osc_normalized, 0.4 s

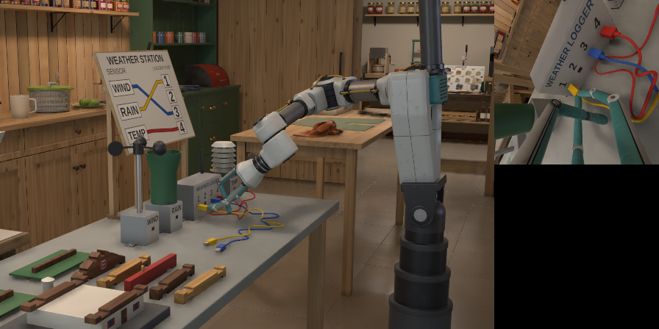R 646 -47 810, 77 2 -64, -64 -2 -77, 35, tips 0 53 154, 5 7 201, -6 7 201. Base. Camera -299 1773 1305, 41 -90 -18, -91 -41 1

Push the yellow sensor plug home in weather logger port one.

[-0.003, 0.000, 0.000, 0.000, 0.000, 0.000, 0.45, 0.000, 0.000, 0.000, 0.100, 0.033, 0.006, -0.104, 0.038, 0.007, 0.000, 0.000, 0.000]
